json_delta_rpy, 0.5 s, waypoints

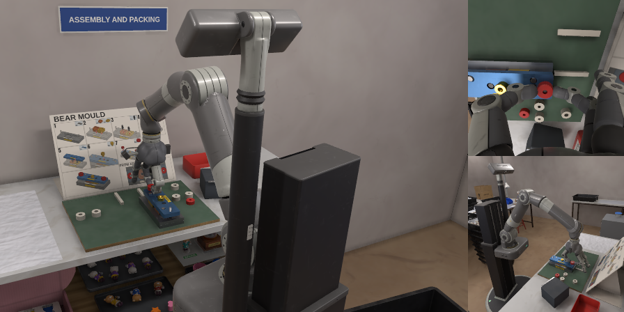R 628 -81 66, 0 0 -100, 97 -22 0, 24, tips 0 -26 158, 30 99 175, 0 21 160, -30 99 175. Base. Camera -639 729 812, 68 -63 -38, -66 -75 6

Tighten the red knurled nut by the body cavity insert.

{"arm": {"position": {"x": -1.5, "y": -0.3, "z": -0.1}, "rotation": {"roll": 0.0, "pitch": 0.1, "yaw": -61.4}, "grip": 0.06, "thumb": {"thumb_x": 0.0, "thumb_y": 5.5, "thumb_z": -2.4}, "index": {"index_x": 0.0, "index_y": -0.4, "index_z": 0.2}, "middle": {"middle_x": 0.0, "middle_y": -9.6, "middle_z": -4.4}, "ring": {"ring_x": 0.0, "ring_y": -0.4, "ring_z": 0.2}}}
